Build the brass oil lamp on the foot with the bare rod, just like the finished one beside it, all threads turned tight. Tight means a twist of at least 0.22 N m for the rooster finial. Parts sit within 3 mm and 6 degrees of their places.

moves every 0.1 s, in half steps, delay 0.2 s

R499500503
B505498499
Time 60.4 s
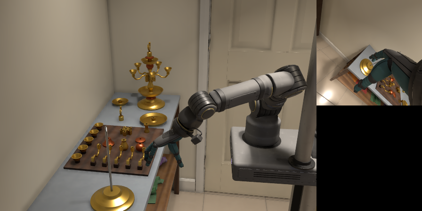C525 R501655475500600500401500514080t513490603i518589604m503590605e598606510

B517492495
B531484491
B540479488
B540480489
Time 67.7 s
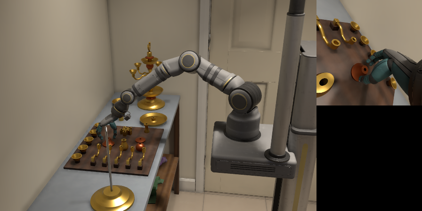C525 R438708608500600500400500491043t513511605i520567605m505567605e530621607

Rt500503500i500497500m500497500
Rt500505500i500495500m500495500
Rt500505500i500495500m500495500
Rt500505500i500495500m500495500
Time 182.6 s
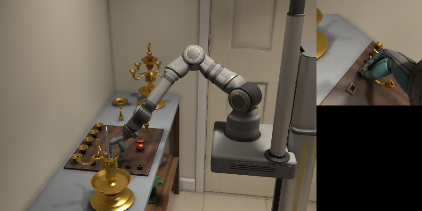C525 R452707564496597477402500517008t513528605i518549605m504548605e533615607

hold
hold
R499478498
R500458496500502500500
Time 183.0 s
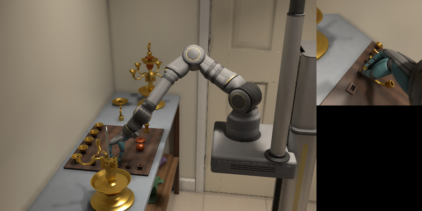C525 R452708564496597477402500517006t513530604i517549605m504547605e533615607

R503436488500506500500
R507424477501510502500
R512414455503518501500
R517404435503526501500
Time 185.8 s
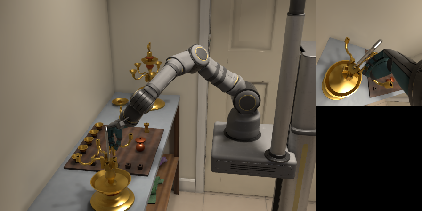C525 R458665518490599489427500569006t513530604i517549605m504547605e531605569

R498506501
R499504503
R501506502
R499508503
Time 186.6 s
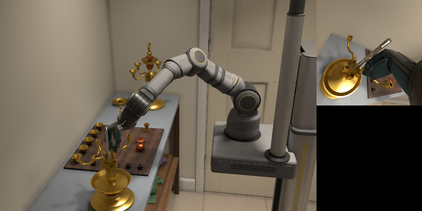C525 R458668518494600492425501566006t513530604i517549605m504547605e529607568

hold
hold
hold
hold
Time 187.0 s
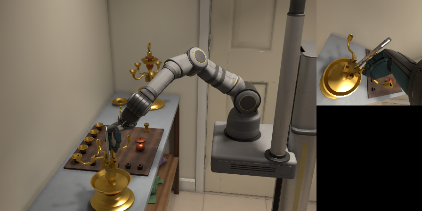C525 R458668518494600492425501566006t513530604i517549605m504547605e529607568

hold
hold
R499494503
R499488503
R499486503
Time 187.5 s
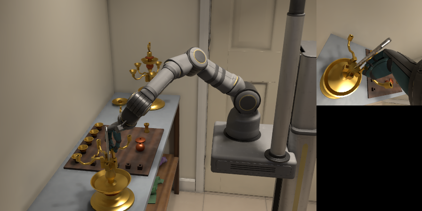C525 R458668518494600492425501566006t513530604i517549605m504547605e529607568

hold
hold
hold
hold
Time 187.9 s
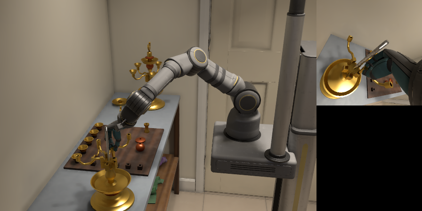C525 R458666518494600492425501566006t513530604i517549605m504547605e529606568

hold
Rt501517494
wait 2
R501500502
R503500501500502500500
R503502501498502501500
R503504501
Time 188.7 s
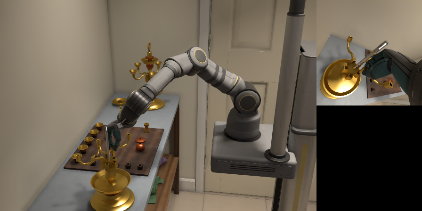C525 R458666518494600492425501566006t513530604i517549605m504547605e529606568

R501504502
R501506502
R501508502
R501512502
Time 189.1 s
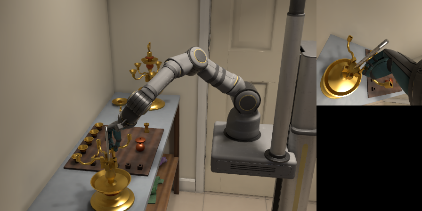C525 R458667518494599491426501567006t513530604i517549605m504547605e529606568

R501512502
R499512503
R499512503
R499512503
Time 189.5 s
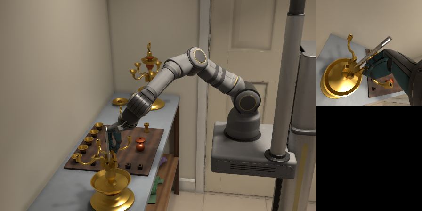C525 R458668518494599491426501567006t513530604i517549605m504547605e529607568

R501512502
R501512502
R501510502
hold
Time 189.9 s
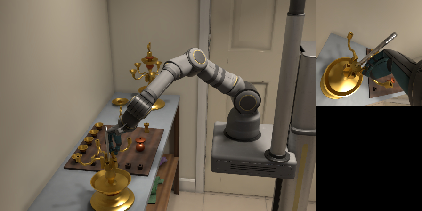C525 R458671518494599491426501567006t513530604i517549605m504547605e529607568

hold
hold
hold
R497500503500488500500
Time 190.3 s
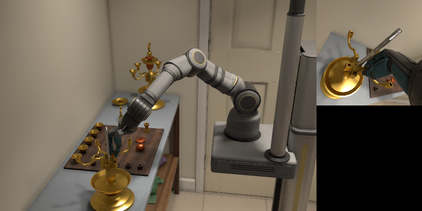C525 R458672518494599491426501567006t513530604i517549605m504547605e528608568

R495500504500476500500
R492500506500464500500
R491498509500456500500
R490498507500452500500e505492544
R488498508500450500500
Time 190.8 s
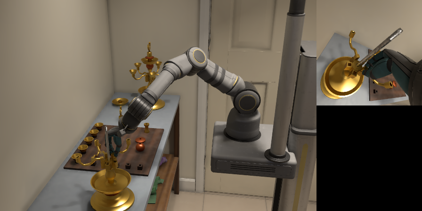C525 R457672518495599491418501557006t513530604i517549605m504547605e529606571

R489500505500448500500
R487498506500448500500
R488498503500448500500
R486498504500450500500
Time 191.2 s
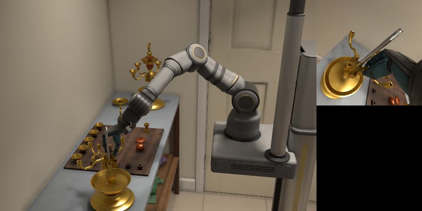C525 R456672519498599490406501534006t513530604i517549605m504547605e530605578

R488500503500450500500
R488500503500450500500
R487498501500448500500e490524540
R487498499498448501500
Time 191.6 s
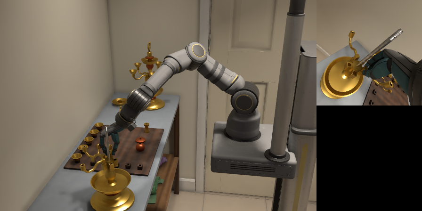C525 R454672519501600490400501507006t513530604i517549605m504547605e530606583

R488498497498448501500
R488500497498450501500
R488500497500450500500
R489500496500450500500
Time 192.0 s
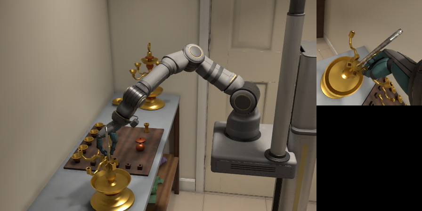C525 R452672519503599490402501479006t513530604i517549605m504547605e528611589

R489500496500454500500
R492500497500462500500t501513496i500492497m500495498
R495500498500474500500t500505499i500497499m500498499
Rt500499500i500501500m500501500
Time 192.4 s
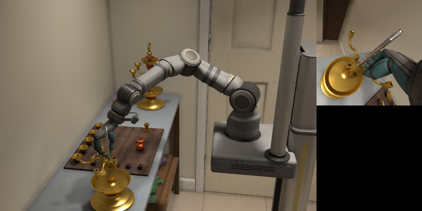C525 R450672518506599492411501455006t513530604i517549605m504547605e525617592

Ri500502500
Rt500499500i500502500m500502500
Rt500498500i500502500m500503500
Rt500497500i500503500m500504500
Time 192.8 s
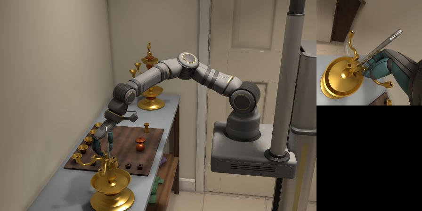C525 R450672518506599492415501447010t512527605i517551605m503548605e524619592

Ri500502500
Rm500503500
hold
hold
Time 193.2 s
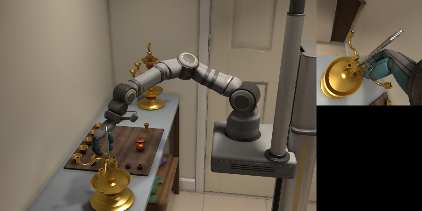C525 R450672518506599492415501447016t512525605i517553605m503554605e524619592

hold
R499480503
R498458505i500501500e503496501
R496434506
R495422509
R490414518499504498500
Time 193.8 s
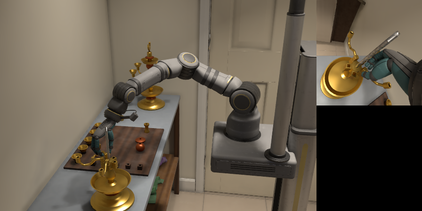C525 R450669518506599492415501447017t512524605i517554605m503554605e525618592

R486416533497512499500t500498500i500502500m500502500
R473446563497524497500m500503500
R462480594495536498500
R460514619492544497500e521496550
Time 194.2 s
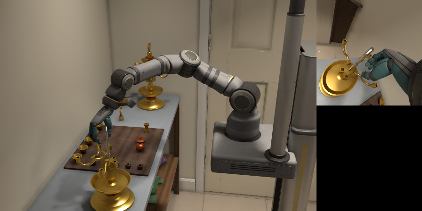C525 R448656521507599491413502450019t512524605i517555605m503555605e526615592

R466534632490548498500e529498564
R477548638488550499500e536498569
R485562636489550500500e539496566
R490578628491548500500e536498556
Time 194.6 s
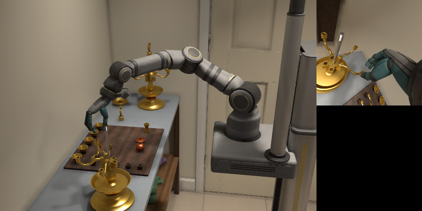C525 R442658538506599486404501471021t512523605i517556605m503557605e530614600

R491594616491546500500e527504545
R493608604493544499500e517508532
R491616592494542501500e506512519
R492620574496536500500e495518509
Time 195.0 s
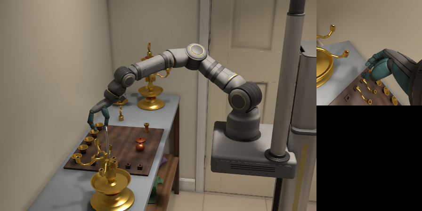C525 R440668556502598480400500493021t512522605i517556605m503557605e534614607

R491618552496530502500e485524500
R494602529498520501500
R496580511
R498550501
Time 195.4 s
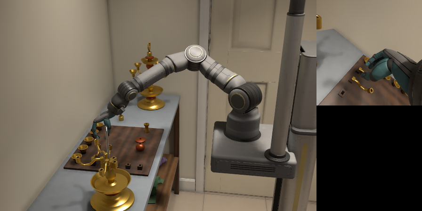C525 R439688569497597477401500516021t512522605i517556605m503557605e533618609

hold
hold
hold
hold
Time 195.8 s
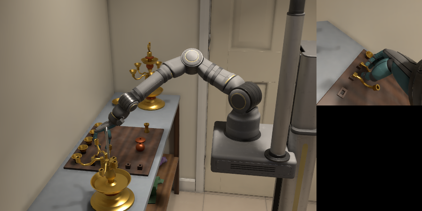C525 R438696569496597477402500519021t512522605i517556605m503557605e532620608

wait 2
R505514496
R509528491
R512544488500498500500
R511548486
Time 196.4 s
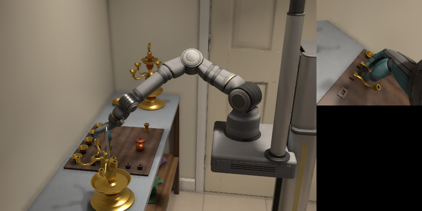C525 R438697569496597477402500519021t512522605i517556605m503557605e532620608

R508548488
R503542488
R501530493
hold
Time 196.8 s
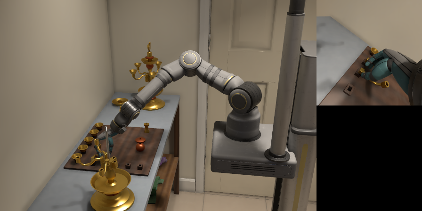C525 R440705567496597477402500518021t512522605i517556605m503557605e530621607

hold
Rt501504500i500497500m500497500
Rt501507500i500495500m500494500
Ri500495500
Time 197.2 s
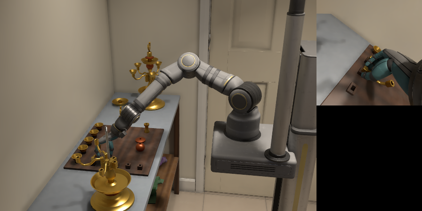C525 R440708566496597477402500518020t512523605i517556605m503556605e529623606

Rt500506500i500495500m500494500
Rt500505500i500495500m500494500
Rt500500499i500499500m500494500
Rt500503499i500498499m500499499
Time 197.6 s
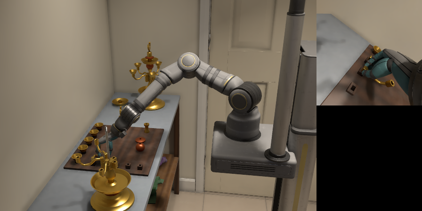C525 R440708566496597477402500518009t513529605i518551606m503550606e529623606

Rt501511497i500493498m500498498
Rt502518494i500489496m500496497
Rt502522492i499487495m501493497
Rt502520492
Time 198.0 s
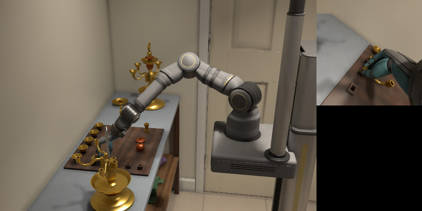C525 R440708566496597477402500518006t513530605i518550606m503548605e529623606

Rt502520492i499487495
hold
hold
R502480499
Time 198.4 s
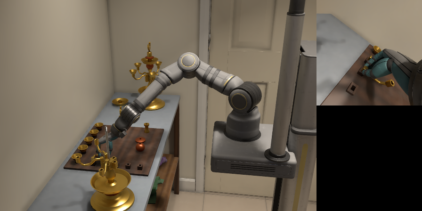C525 R440708566496597477402500518006t513531605i518550606m504548606e529623606

R503460497
R507440490500504500500
R512432483500506500500e519462498
R520422467500512500500
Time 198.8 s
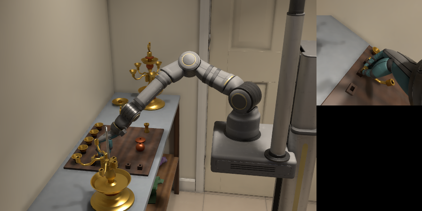C525 R440704566496597477402500518006t513531605i518550606m504548606e529622606

R530414451502518499500
R542408433504526498500
R552406417504534498500
R557408408504538498500
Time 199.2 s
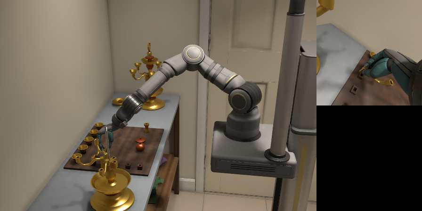C525 R444691559494597478404500526006t513531605i518550606m504548606e533612603

R560408405504540498500e520444432
R559408403505542498500e515456432
R559408403505540498500
R558408401504540498500
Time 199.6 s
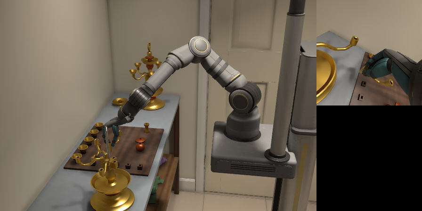C525 R453677545491598482411500546006t513531605i518550606m504548606e536602592

R553412399503536497500
R535436398503530497500
R513466402503524497500
R492500420
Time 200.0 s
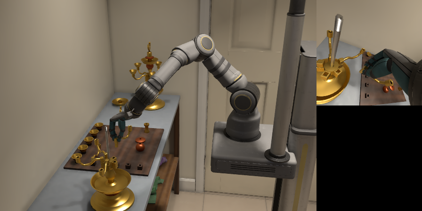C525 R461663530489598486422500563006t513531605i518550606m504548606e537598581

R482518442
R484520470
hold
hold
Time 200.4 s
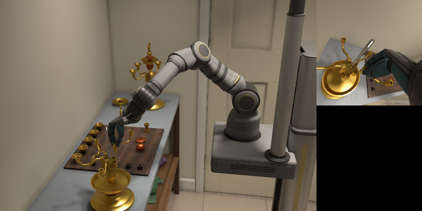C525 R460664519489599488426500568006t513531605i518550606m504548606e533602572

R498502501
hold
hold
Rt503520492m500492496
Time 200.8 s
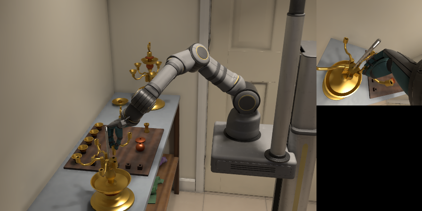C525 R459665518489599488426500568006t513531605i518550606m504548606e531604571

hold
hold
R498498501502500499500
R495500498506498495500
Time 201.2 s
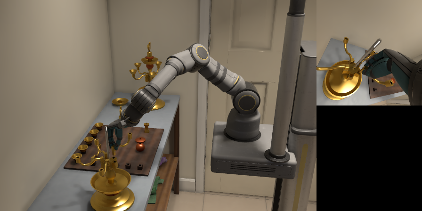C525 R459665518489599487426500568006t513531605i518550606m504548606e531604571

R492504497509498491500
R492506497509496491500
R495506498508498494500
R498504501
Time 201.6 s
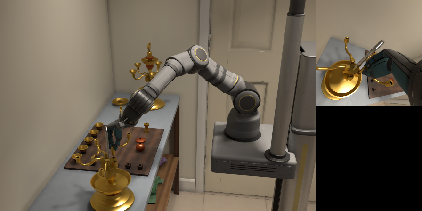C525 R458665518491599491426500567006t513531605i518550606m504548606e530605569

R500504500
R499506503
R499508503
R501510502e494508505
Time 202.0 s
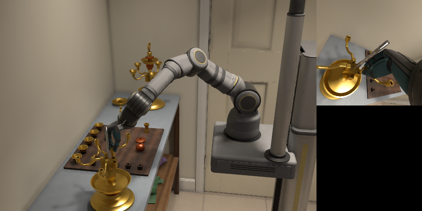C525 R458667518493600493425499566006t513531605i518550606m504548606e529607567

R501512502
R501512502
R499512503
R501512502
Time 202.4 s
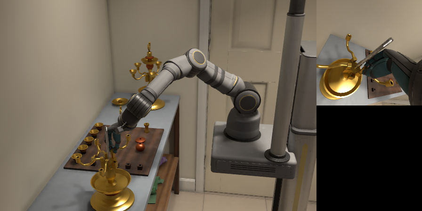C525 R457668518493600493425499567006t513531605i518550606m504548606e528608568

R501514502
R501514502
R501512502
hold
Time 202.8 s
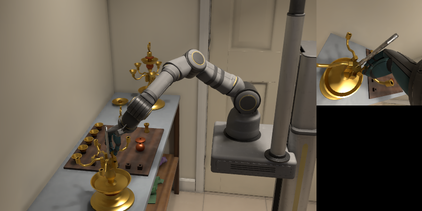C525 R458671518493600493425499566006t513531605i518550606m504548605e528609568

hold
hold
R499498503
hold
hold
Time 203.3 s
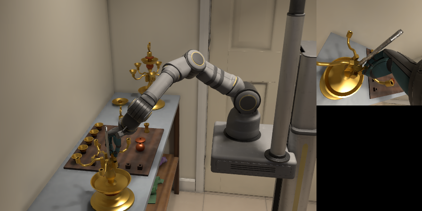C525 R458672518493600493425499566006t513531605i518550606m504548605e528609568

R497498503499488498500
R495498504499476498500
R494498505500464500500
R492498506500456500500
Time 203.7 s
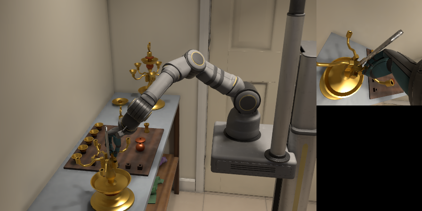C525 R457672518494600493424500565006t513531605i518550606m504548605e528609568

R492498506498452501500
R490498507498450501500
R490498507500450500500e505496546
R489498505500450500500
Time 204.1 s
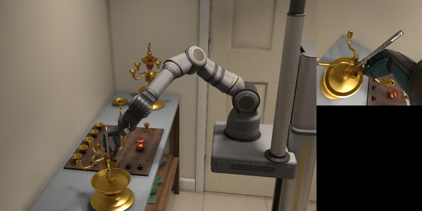C525 R456672518496600491410500543005t513531605i518550606m504548605e529606575

R489498505500450500500
R488498503500450500500
R490498502500450500500
R489500500500450500500
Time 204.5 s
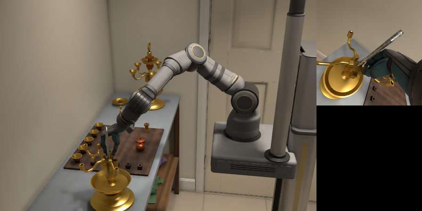C525 R455672519498600491402500520005t513531605i518550606m504548605e529606580

R489498500498450501500
R489498500498450501500
R489498500498450501500
R488500499500450500500e483538536
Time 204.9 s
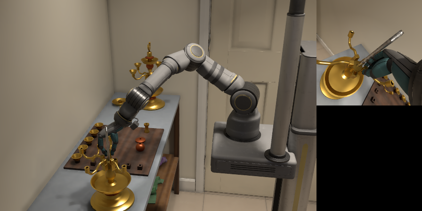C525 R453672519501600491400500490005t513531605i518550606m504548605e529608587

R488500499500450500500
R489498496500450500500
R492498497498456501500
R492500497500462500500t503515494i499490496m500495497
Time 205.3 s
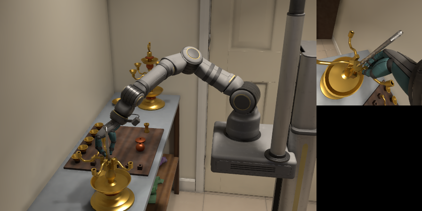C525 R451672519503600491407500464005t513531605i518550606m504548605e526614592

Rt501505498i500496499m500498499
R497500499500486500500t500499500i500501500m500501500
Rt500499500i500502500m500502500
Rt500499500i500502500m500502500
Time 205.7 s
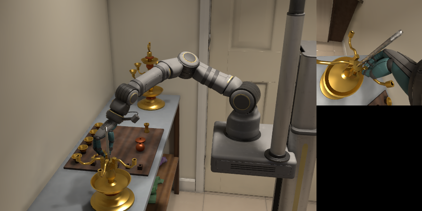C525 R450672518505600492413500450007t514529605i518550606m504548605e525618593

Rt500498500i500502500m500503500
Rt500495500i500504500m500505500
Rt500496500i500503500m500504500
Rt500498500i500501500m500502500
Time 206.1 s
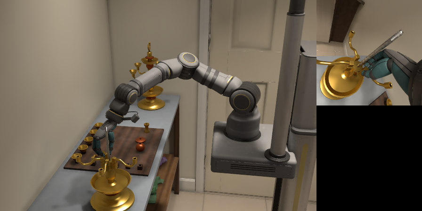C525 R450672518505600492414500448014t513526605i518553606m504552605e525619593

Ri499500500
hold
hold
R499478503
R498456505
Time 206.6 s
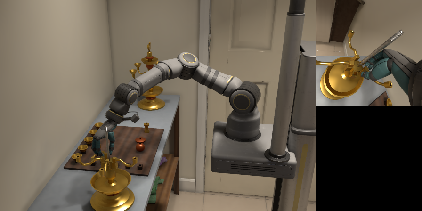C525 R450672518505600492414500449018t513524605i518554606m504554605e525619593

R498432505
R497418508e509482496
R491412519499506498500e510482498
R482416537497512499500t500499500i500502500m500502500e510484502
